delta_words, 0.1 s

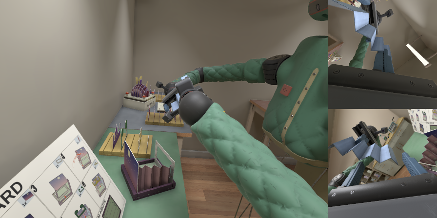R 71 223 725, 4 -1 -100, -68 74 -3, 92. L 85 149 644, -4 1 100, -50 -87 -1, 0. Camera 519, 3 33 94, 100 -8 0

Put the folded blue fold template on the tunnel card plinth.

R right 0 tipaway 0 open 3 L right 0
